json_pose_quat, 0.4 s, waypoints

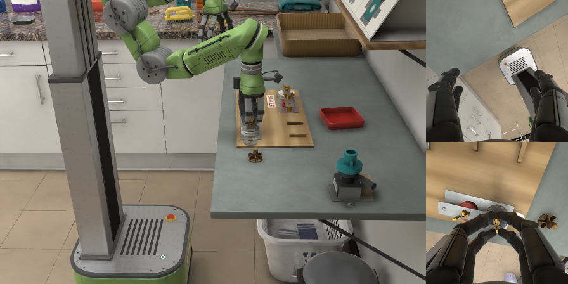R 481 -304 59, 0 0 -100, 26 -97 0, 1, tips 19 -9 147, 18 7 147, -18 8 147, -18 -9 146. L 362 145 167, 0 -2 -100, -52 -85 2, 126, tips 18 74 147, 18 -74 147, -18 -74 147, -18 74 147. Base. Camera 458 -1664 726, -6 88 -48, 100 5 -3
{"right": {"position": [0.481, -0.304, 0.059], "rotation": [0.001, -0.992, -0.129, 0.001], "gripper": 0.001, "thumb": [0.019, -0.009, 0.147], "index": [0.018, 0.007, 0.147], "middle": [-0.018, 0.008, 0.147], "ring": [-0.018, -0.009, 0.146]}, "left": {"position": [0.362, 0.145, 0.167], "rotation": [0.010, 0.962, -0.272, 0.005], "gripper": 0.126, "thumb": [0.018, 0.074, 0.147], "index": [0.018, -0.074, 0.147], "middle": [-0.018, -0.074, 0.147], "ring": [-0.018, 0.074, 0.147]}, "base": [0.000, 0.000, 0.000]}

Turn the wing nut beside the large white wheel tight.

{"right": {"rotation": [0.001, -0.940, -0.340, -0.003], "gripper": 0.020, "thumb": [0.019, -0.020, 0.147], "index": [0.018, 0.021, 0.146], "middle": [-0.018, 0.019, 0.147], "ring": [-0.018, -0.020, 0.147]}}
